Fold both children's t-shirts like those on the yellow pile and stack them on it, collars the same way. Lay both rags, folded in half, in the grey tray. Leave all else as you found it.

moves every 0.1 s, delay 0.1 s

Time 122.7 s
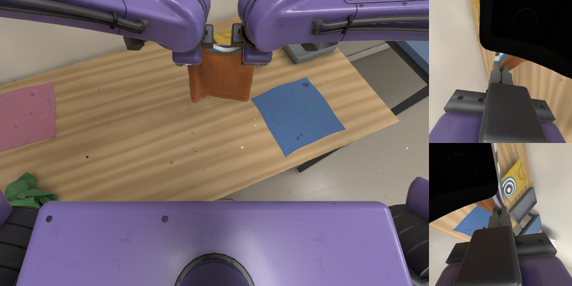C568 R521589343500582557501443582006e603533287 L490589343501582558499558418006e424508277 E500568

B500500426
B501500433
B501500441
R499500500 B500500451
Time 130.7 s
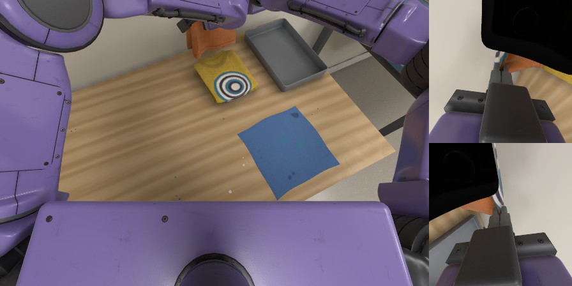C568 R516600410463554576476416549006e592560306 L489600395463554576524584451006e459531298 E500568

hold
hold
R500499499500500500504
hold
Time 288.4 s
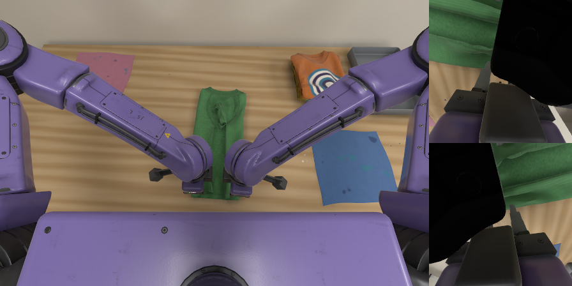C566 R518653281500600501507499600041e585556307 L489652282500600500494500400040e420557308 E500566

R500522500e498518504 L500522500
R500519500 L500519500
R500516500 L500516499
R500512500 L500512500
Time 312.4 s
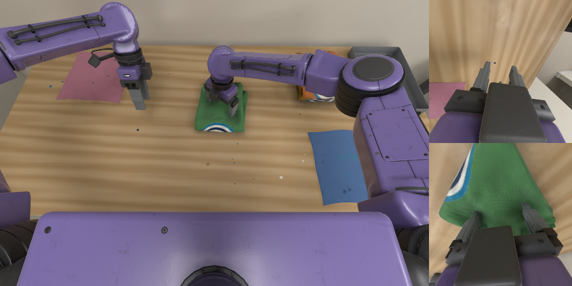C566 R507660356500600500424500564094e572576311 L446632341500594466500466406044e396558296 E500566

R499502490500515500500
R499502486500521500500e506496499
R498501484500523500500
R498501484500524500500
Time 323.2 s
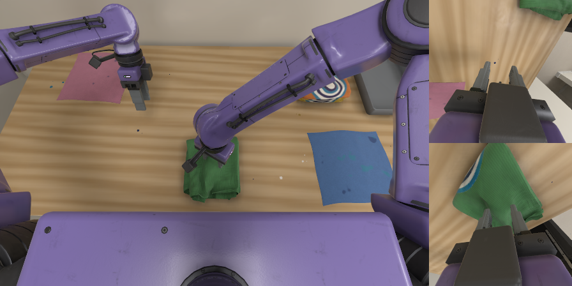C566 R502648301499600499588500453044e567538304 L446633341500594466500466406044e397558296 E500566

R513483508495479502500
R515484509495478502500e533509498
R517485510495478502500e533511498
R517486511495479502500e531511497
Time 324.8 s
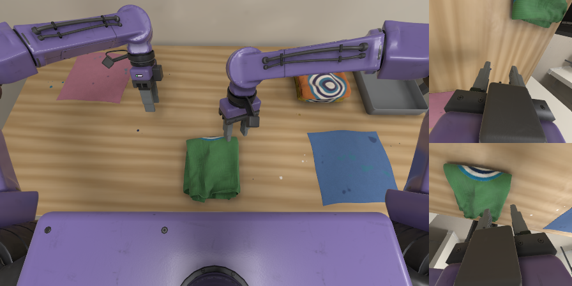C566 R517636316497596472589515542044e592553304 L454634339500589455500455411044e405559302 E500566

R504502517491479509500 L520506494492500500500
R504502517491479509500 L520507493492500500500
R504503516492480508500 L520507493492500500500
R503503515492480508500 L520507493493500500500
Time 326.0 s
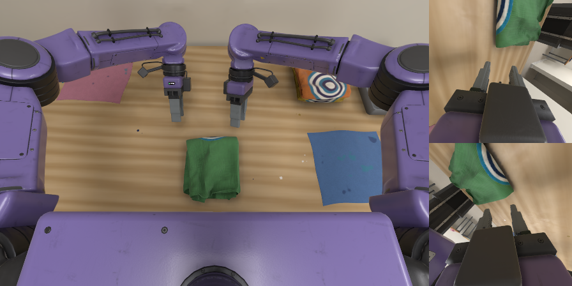C566 R519639327499582443536553577044e582570309 L474642332500577436500436423044e424567309 E500566

R495517499491485512500 L519512488495500500500
R493519498491485512500 L520513487495500500500e514514502
R492520496491485513500 L520513486495500500500e512516501
R491520495491486512500 L518513487496500500500e513515502
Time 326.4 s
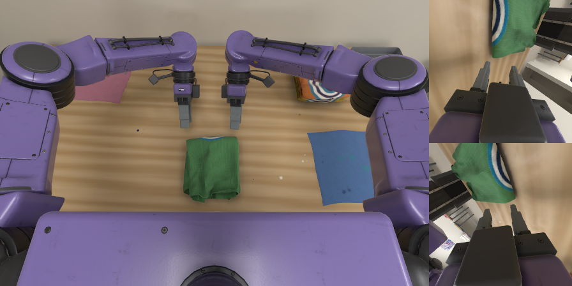C566 R518643327499577436518563575044e578575309 L479645328499573432499432427044e427569310 E500566

R493515496494490509500 L513510490497500500500
hold
L503502498
hold
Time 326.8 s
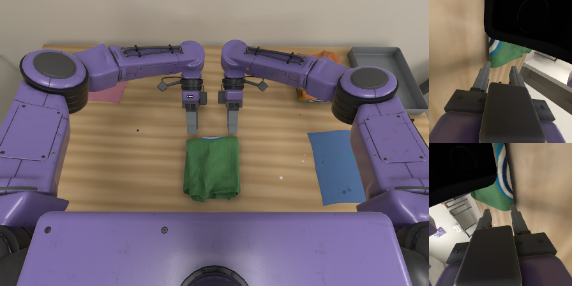C566 R515649326500571430500570571044e573582309 L484649325499571429500429429044e431573310 E500566

R500500500
hold
R500503499 L500502498
R500507497 L500507493
R500511494 L500511489
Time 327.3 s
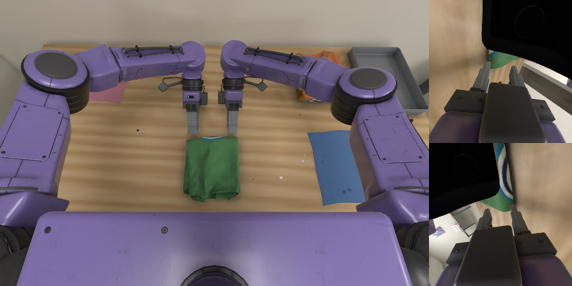C566 R515649326500571430500570571044e573582309 L484649325499571429500429429044e431573310 E500566

R501513493 L500513487
R501512493 L500512487
R500511493 L500511488
R500510492 L500509489
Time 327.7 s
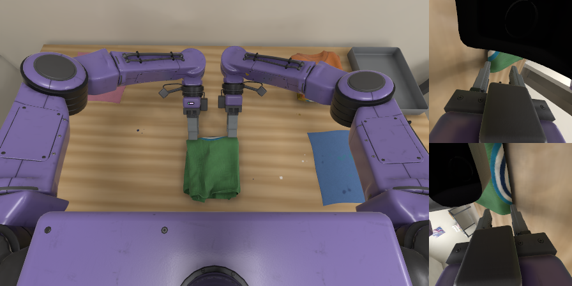C566 R516653324500571430500570571044e574584309 L484653321499571429500429429044e429575310 E500566

R500509492 L499508491
R500507492 L499507492
R500506492 L500507493
R500505493 L500505495
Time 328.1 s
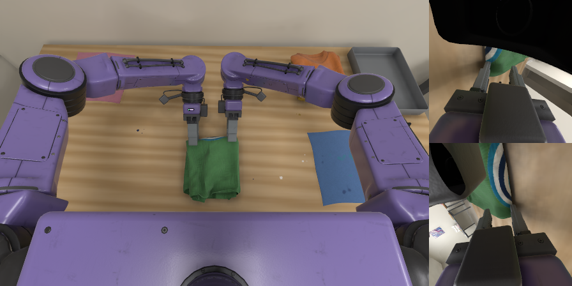C566 R516656321500571430500570571044e575585308 L484656318499571429500429429044e428576310 E500566

hold
R500501498 L500501498
hold
hold
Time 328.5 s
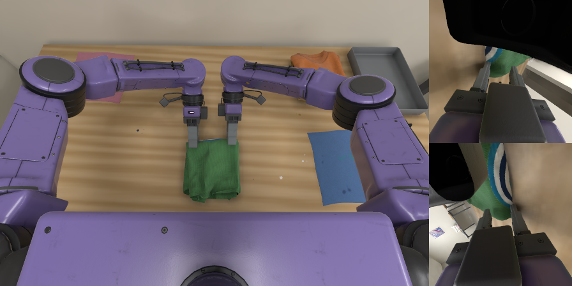C566 R516657320500571430500570571044e575585308 L484657317499571429500429429044e428576310 E500566

hold
R500501500505500500500e506502499 L500501500505500500500
R500502499509500500500 L500502499509500500500
R500503499513500500500 L500503499513500500500e483492497
R500502498515500500500 L500503498515500499500
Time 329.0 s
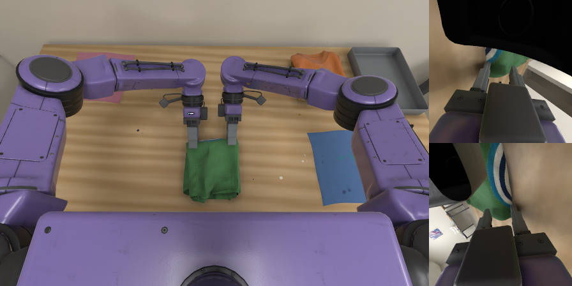C566 R516657319500575434500566575044e578585308 L484657316499575433500433425044e425574309 E500566

R500502499516500500500 L500503498516500499500
R500502499516500500500 L500503499516500499500
R500503499516500500500 L500503499516500500500
R500503498515500500500 L501503499515500500500
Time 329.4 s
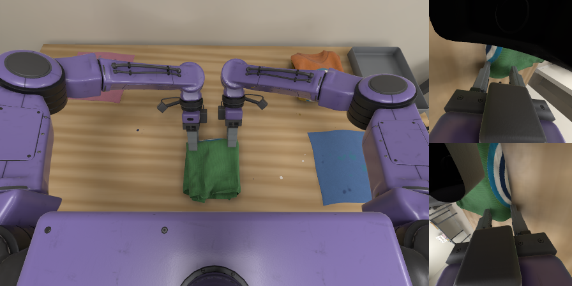C566 R516658319500585448501552585044e584583307 L484658316500585447499447415044e420570308 E500566

hold
R499501499506500500500 L500501499506500500500
hold
hold
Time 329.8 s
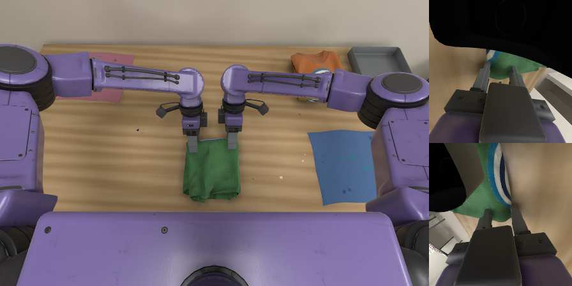C566 R515658319500591458501542591044e587581306 L484658316500591457499457409044e418568308 E500566

hold
hold
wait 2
R500500501500500500493 L500501501500500500493
R501501502 L500501502
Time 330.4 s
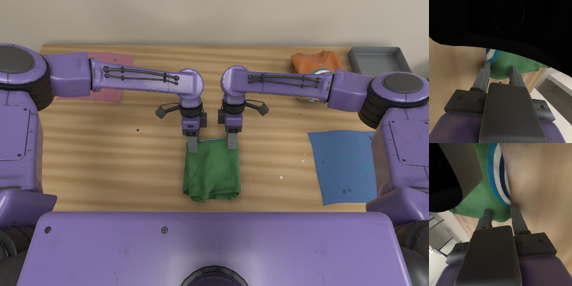C566 R515658319500591459501541591044e587581306 L484658316500591458499458409044e418568308 E500566

R501501503500500500493 L500502503
R500502503 L500502503500500500493
R500502503500500500493 L500502503
R500502503 L500502503500500500493
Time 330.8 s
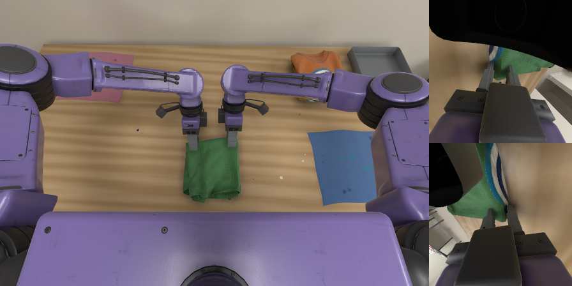C566 R515659320500591459500541591023e586581306 L484659317500591458499458409030e418568308 E500566

R500501503500500500493 L500501504
R500501503 L500502504500500500493
R500501503500500500494 L500502504
R500502503 L500502503500500500494
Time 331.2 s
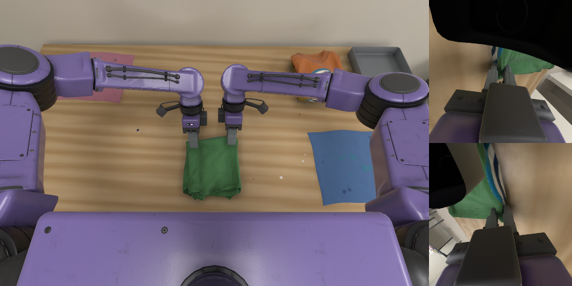C566 R516659321500591459501541591012e586582307 L484659318500591458500458409016e419569308 E500566

R500502503500500500496 L500502503
R500502503 L500502504500500500496
R500502502500500500497
R500502502 L500502502500500500497
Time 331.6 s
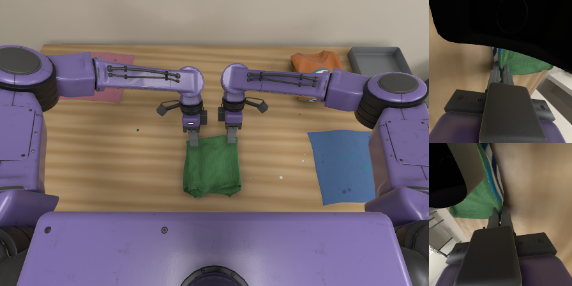C566 R516660322500591458500542591008e585582307 L484660319500590457499457410008e419569309 E500566

hold
hold
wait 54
R500497500 L499497501
R500491499e504496499 L499492500501500500500
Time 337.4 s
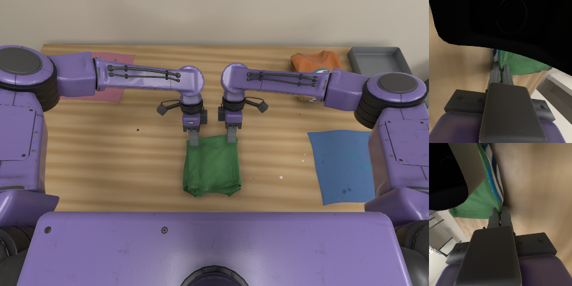C566 R516659322500591458500542591008e585582307 L484659319500590457499457410007e420569309 E500566

R500485498501500500500e505494499 L499486499
R500481497 L500481499e494490498
R500477497 L500478498501500500497
R500475498501500500500 L500475499
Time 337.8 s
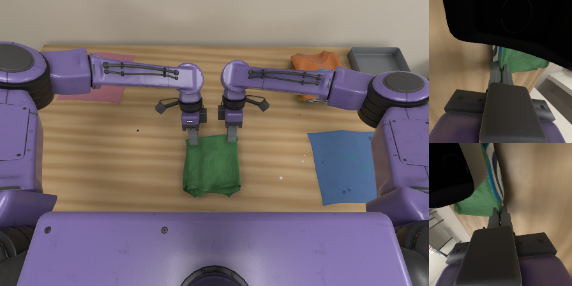C566 R516655321500591459500541591008e587580306 L484655319500591458499458409006e418566308 E500566

R500473499 L500474499501500500500
R500472499501500500500 L500472499501500500500
R500469499504500500500e507483499 L500470500504500500500
R500466499508500500500 L500467500508500500500
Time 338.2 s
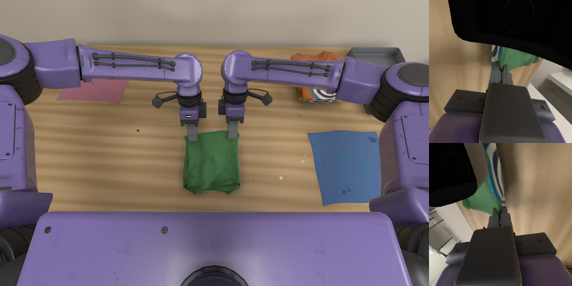C566 R516646321500592461500539592008e589574306 L484646318500592460499460408006e416560306 E500566

R500462499511500500500 L500463500511500500500e489474491
R500458499512500500500 L500460500512500500500e488472489
R500455499512500499500 L500457501512500500500e489472488
R500454499512500499500 L500455502512500500500e491470487
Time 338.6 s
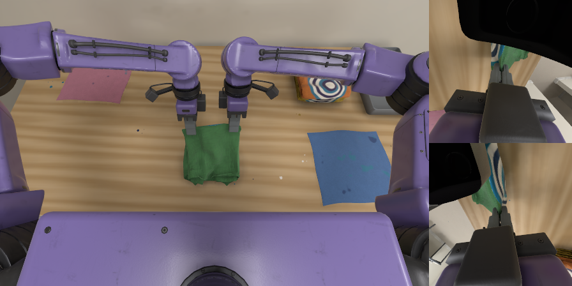C566 R516633321500596473500527596008e593566305 L484633319500596472499472404006e412551303 E500566

R500454499512500499500 L500455502512500500500e491471486
R500454500512500500500 L500456502513500500500e492471485
R500455501514500500500 L500457504514500500500e492473484
R501456504516500500500 L500457507516500500500e493473483
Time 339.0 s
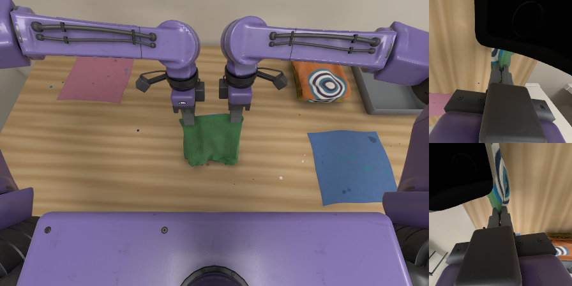C566 R516618321500599486500514599007e595556303 L484619320500599486500486401006e409542298 E500566

R501456508517500500500 L501457510517500500500e496475484
R501456512518500500500 L502457514518500500500e497475484
R502458515518500500500 L502458517518500500500e498478485
R502460517518500500500 L503459519518500500500e499480486
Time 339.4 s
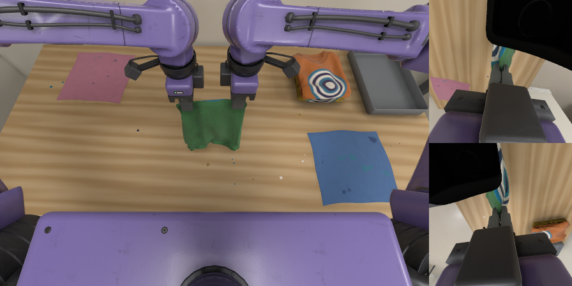C566 R516606323500600503501497600007e597550300 L485607323500600503500503400006e407536294 E500566

R502463518518500499500 L502463519518500500500e499483487
R501467517518500499500 L502467519518500500500e499485488
R501471516518500500500 L501472517518500500500e498487489
R500475515517500500500 L501475516517500500500e498489490
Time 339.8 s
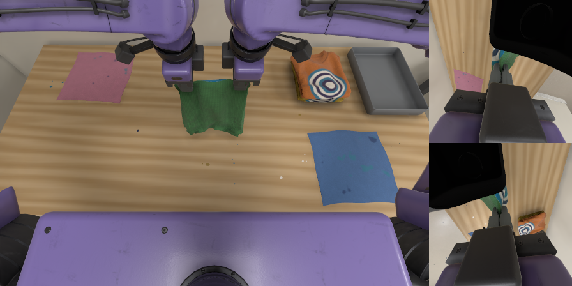C566 R516593329500597525500475597007e598542297 L485594330500597525500525403006e406529289 E500566

R500478514517500500500 L500478515517500500500e498491491
R500480514517500500500 L500480515517500500500e498492492
R500482514517500500500 L500482514517500500500e498493493
R500484514517500500500 L500484513517500500500
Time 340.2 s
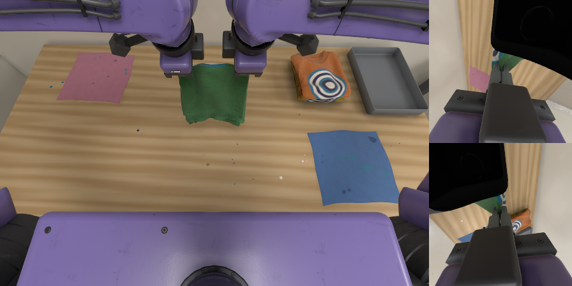C566 R516586334500590543500457590007e599540295 L485588334500591542500542409006e406526286 E500566

R500487513517500500500 L500487513517500500500
R500490512516500500500 L500490512516500500500
R500493509 L500494509511500500500
R500496505506500500500
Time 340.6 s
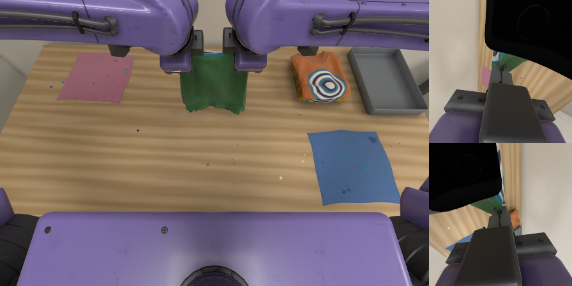C566 R516583338500583556501444583007e599539294 L485584338500583556500556417006e406525285 E500566

L500498502503500500500
hold
hold
hold
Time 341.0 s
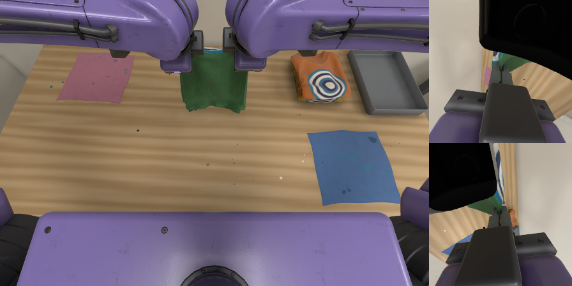C566 R516582338500581559500441581007e599539294 L485584339500581559500559419006e406524284 E500566

hold
hold
hold
hold
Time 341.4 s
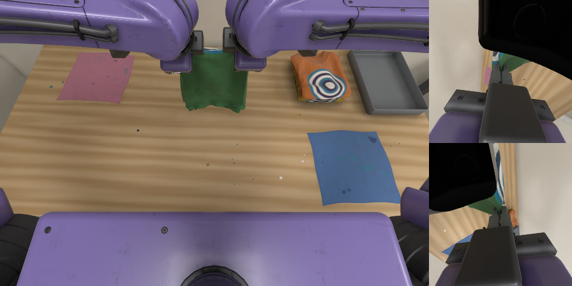C566 R516582338500581559500441581007e599539294 L485584339500581559499559419006e406524284 E500566

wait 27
B500500499
B500500493
B500500482
B500500468
R502500500501500500500 L502500500 B500500457
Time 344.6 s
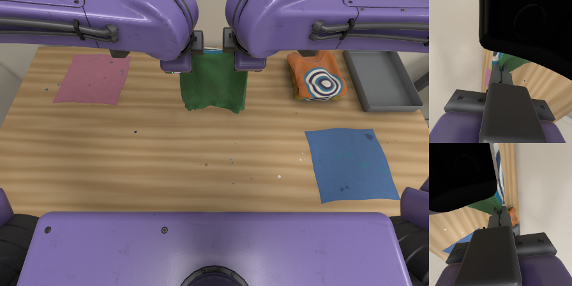C566 R516582338500581559500441581007e600539294 L485584339500581559500559419006e406524284 E500566

L503500500 B500500447
R502500499 B500500438
B500500431
L501499499500501500500 B500500425
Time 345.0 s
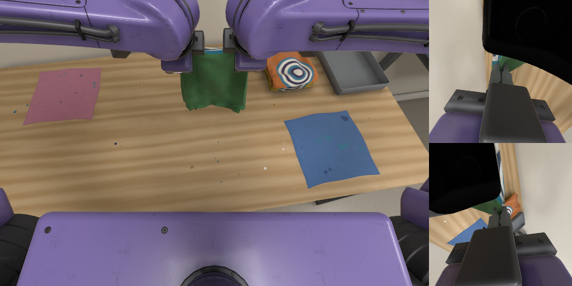C566 R517582338500580559500441580007e600539294 L486584339500581559500559419006e406524284 E500566

B500500422
R501500500 B500500419
B500500418
B500500419
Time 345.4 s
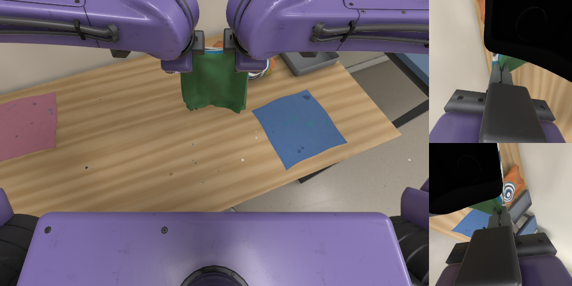C566 R517582338500580560500440580007e600539294 L486584339501581559499559419006e406524284 E500566

L500500500 B500500423
R500499499 B500500429
R500499499500500500497 B500500435
L499500500500500500504 B500500443
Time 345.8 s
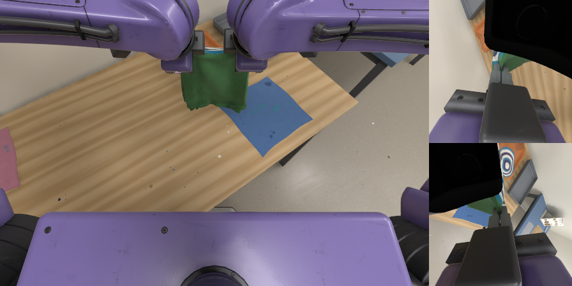C566 R517582338500580560500440580007e600539294 L486584339501581559499559419006e406524285 E500566

R499500500 B500500453
B500500464
R498500500 B500500475
L498499499 B500500487
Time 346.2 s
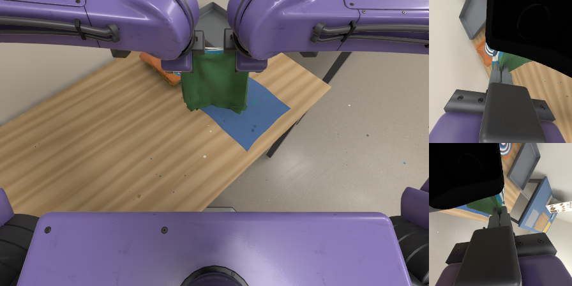C566 R517582338500580559500441580007e599539294 L486584339500581559499559419006e405524285 E500566

R498499500 B504500501
L498499499 B515500519
B530501538
R498502505 L497502505 B543502554
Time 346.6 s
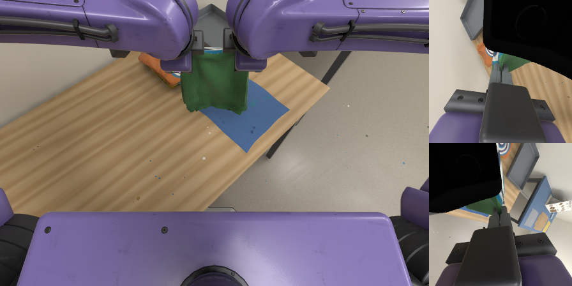C566 R516582339500580560500440580007e600539293 L485583339500581559499559419006e406524286 E500566

R497504507 B551503563
L497503504 B554503566
B552503563
R499498497500500500500 B544502554
